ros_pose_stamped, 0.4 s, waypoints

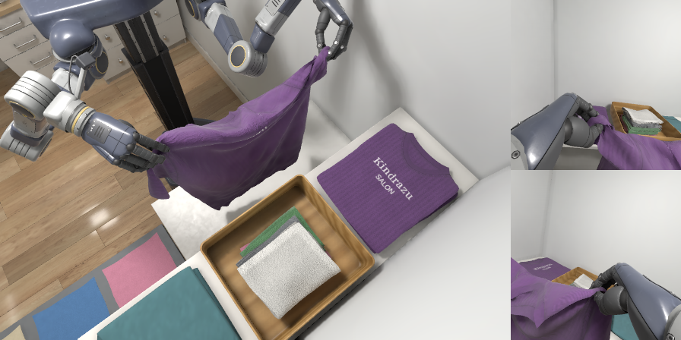R 571 -180 697, 31 48 -82, 89 16 43, 0, tips 14 56 117, 23 58 126, 3 60 126, -13 51 122, -28 53 109. L 573 275 680, 41 -67 -62, -91 -32 -25, 0, tips 18 -46 121, 21 -60 126, 4 -54 124, -12 -51 122, -28 -53 109. Base. Camera 920 -181 1286, -30 22 -93, 59 81 0
right_pose: {position: {x: 0.5714, y: -0.1803, z: 0.6965}, orientation: {x: -0.575, y: -0.762, z: -0.298, w: 0.023}}
right_gripper: {position: 0.0000}
right_thumb: {thumb_x: 0.0135, thumb_y: 0.0558, thumb_z: 0.1174}
right_index: {index_x: 0.0231, index_y: 0.0581, index_z: 0.1262}
right_middle: {middle_x: 0.0031, middle_y: 0.0598, middle_z: 0.1262}
right_ring: {ring_x: -0.0126, ring_y: 0.0506, ring_z: 0.1219}
right_little: {little_x: -0.0279, little_y: 0.0533, little_z: 0.1092}
left_pose: {position: {x: 0.5729, y: 0.2755, z: 0.6800}, orientation: {x: 0.700, y: -0.565, z: 0.410, w: 0.149}}
left_gripper: {position: 0.0000}
left_thumb: {thumb_x: 0.0183, thumb_y: -0.0465, thumb_z: 0.1210}
left_index: {index_x: 0.0214, index_y: -0.0599, index_z: 0.1264}
left_middle: {middle_x: 0.0041, middle_y: -0.0541, middle_z: 0.1243}
left_ring: {ring_x: -0.0123, ring_y: -0.0506, ring_z: 0.1219}
left_little: {little_x: -0.0279, little_y: -0.0527, little_z: 0.1087}
base: {forward: 0.0000, left: 0.0000, turn_left: 0.000}

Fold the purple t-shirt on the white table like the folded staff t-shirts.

right_pose: {position: {x: 0.5707, y: -0.1613, z: 0.7132}, orientation: {x: -0.578, y: -0.760, z: -0.297, w: 0.027}}
right_thumb: {thumb_x: 0.0200, thumb_y: 0.0745, thumb_z: 0.1049}
right_index: {index_x: 0.0193, index_y: 0.0333, index_z: 0.1147}
right_middle: {middle_x: 0.0046, middle_y: 0.0467, middle_z: 0.1198}
right_ring: {ring_x: -0.0126, ring_y: 0.0514, ring_z: 0.1218}
left_pose: {position: {x: 0.5705, y: 0.2601, z: 0.6148}, orientation: {x: 0.676, y: -0.579, z: 0.414, w: 0.190}}
left_gripper: {position: 0.0004}
left_thumb: {thumb_x: 0.0210, thumb_y: -0.0756, thumb_z: 0.1030}
left_index: {index_x: 0.0192, index_y: -0.0349, index_z: 0.1147}
left_middle: {middle_x: 0.0046, middle_y: -0.0463, middle_z: 0.1199}
left_ring: {ring_x: -0.0123, ring_y: -0.0509, ring_z: 0.1219}
left_little: {little_x: -0.0279, little_y: -0.0530, little_z: 0.1088}
base: {forward: -0.0003, left: 0.0001, turn_left: 0.000}
